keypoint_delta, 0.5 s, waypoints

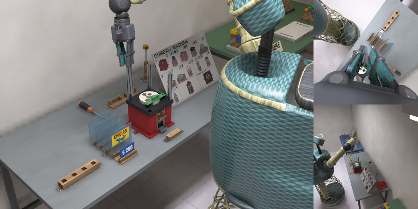R -125 758 1467, 9 97 -23, -91 17 38, 15. Base. Camera 1191, 0 55 83, 100 0 0

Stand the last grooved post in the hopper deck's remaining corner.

R576492589466497482501493480 B500500500
